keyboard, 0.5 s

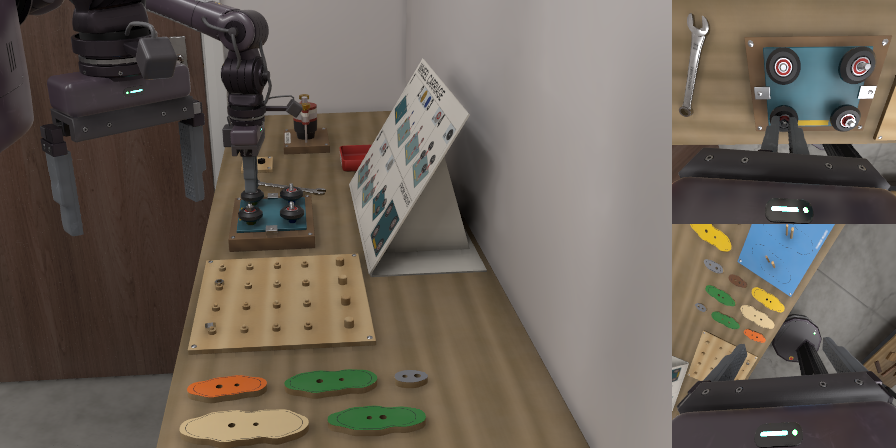R -187 259 662, 0 100 0, -77 0 -64, 110. L -170 509 1384, 0 100 0, -4 0 -100, 12. Base. Camera 571, -1 39 92, 100 2 0

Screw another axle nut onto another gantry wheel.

L> e33 z15
